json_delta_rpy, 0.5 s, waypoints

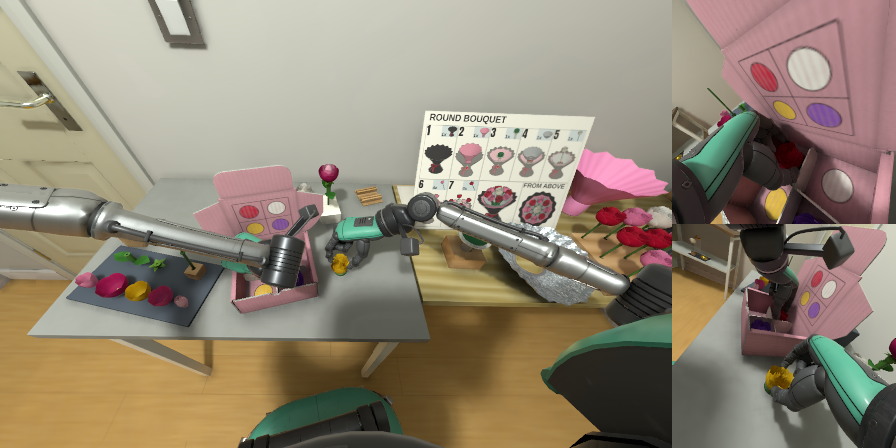R 418 -110 38, -11 26 -96, 48 86 18, 18, tips 15 24 124, 16 69 125, 6 44 69, -10 41 61, -21 40 55. L 460 76 44, 27 1 -96, -62 -76 -18, 28, tips 15 -17 125, 15 -76 125, 6 -43 74, -9 -41 67, -22 -39 59. Base. Camera 148 -20 488, 64 -18 -75, -23 -97 3

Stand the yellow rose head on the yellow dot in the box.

{"right": {"position": {"x": 0.3, "y": 0.3, "z": 0.0}, "grip": 0.01, "thumb": {"thumb_x": 0.0, "thumb_y": 3.8, "thumb_z": -0.6}, "index": {"index_x": -0.1, "index_y": -3.9, "index_z": -1.1}, "middle": {"middle_x": 0.0, "middle_y": 0.1, "middle_z": -0.1}, "ring": {"ring_x": -0.2, "ring_y": 0.0, "ring_z": -0.3}, "little": {"little_x": 0.6, "little_y": -1.2, "little_z": 1.6}}, "left": {"position": {"x": -2.6, "y": 1.9, "z": 34.8}, "rotation": {"roll": -0.5, "pitch": 0.0, "yaw": 0.0}, "grip": 0.28, "thumb": {"thumb_x": 0.3, "thumb_y": -0.3, "thumb_z": -0.4}, "index": {"index_x": -0.1, "index_y": -0.4, "index_z": 0.2}, "middle": {"middle_x": -0.1, "middle_y": -0.1, "middle_z": -0.5}, "ring": {"ring_x": -0.3, "ring_y": 0.3, "ring_z": -0.2}, "little": {"little_x": 0.7, "little_y": -0.1, "little_z": -0.7}}, "base": {"forward": -0.2, "left": 0.3, "turn_left": 0.0}}
